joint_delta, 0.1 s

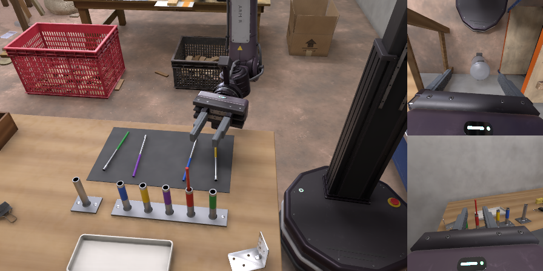R joints -12 62 -63 74 79 0 -101, 390 -511 143, 98 -17 1, -17 -98 0, 35. L joints 14 -7 -37 93 10 -109 28, 443 -29 176, 0 0 -100, 0 100 0, 110. Torso joints 873. Camera 838 -421 558, -73 -15 -67, -19 98 -2

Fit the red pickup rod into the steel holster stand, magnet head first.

done
